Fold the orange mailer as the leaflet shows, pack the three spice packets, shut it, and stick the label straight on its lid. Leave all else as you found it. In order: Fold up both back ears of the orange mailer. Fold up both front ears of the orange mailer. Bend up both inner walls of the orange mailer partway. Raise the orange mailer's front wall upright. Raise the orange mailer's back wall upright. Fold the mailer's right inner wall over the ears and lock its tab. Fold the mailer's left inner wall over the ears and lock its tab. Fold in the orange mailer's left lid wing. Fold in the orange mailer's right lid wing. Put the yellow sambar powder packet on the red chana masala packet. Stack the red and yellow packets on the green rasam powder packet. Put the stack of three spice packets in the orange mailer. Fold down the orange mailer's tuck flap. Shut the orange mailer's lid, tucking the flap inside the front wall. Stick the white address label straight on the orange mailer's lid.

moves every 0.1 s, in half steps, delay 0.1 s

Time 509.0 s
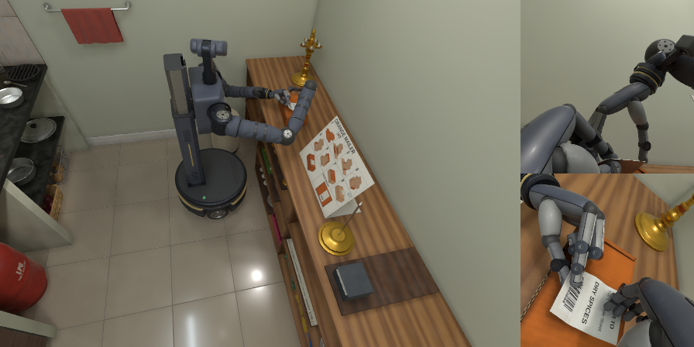C553 R579778580503599484502516599068t515505624i521588625m504589625r488590622l473588609e549756497 L560776588562529427434569472000t516460624i517449626m506456567r490458560l478459554e458815661

Rm500501501
R501512497496500500500i501503500
hold
L503500501
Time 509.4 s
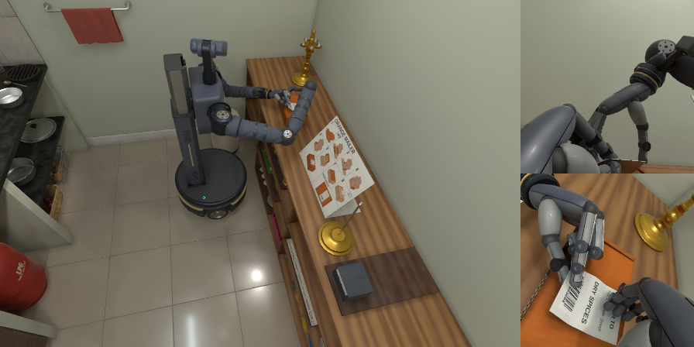C553 R579778580504599485502515599069t515505624i521588625m504589625r488590622l473588609e549756497 L560776588562529427434570472000t516460624i517449626m506456567r490458560l478459554e458815661

Ri501503500m499502501
Ri501504500 L504502503
hold
hold
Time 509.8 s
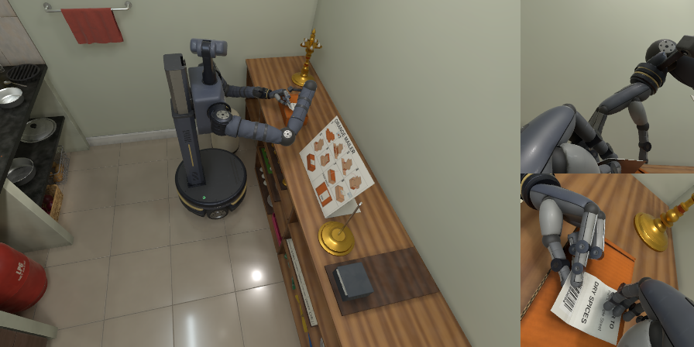C553 R579778580504599485502515599069t515505624i521589625m504589625r488590622l473588609e549756497 L560776588562529427434570472000t516460624i517449626m506456567r490458560l478459554e458815661

hold
Lt501498499i500502499
Ri500504500 Lt499500500i500499500
Lt500501500i500498500
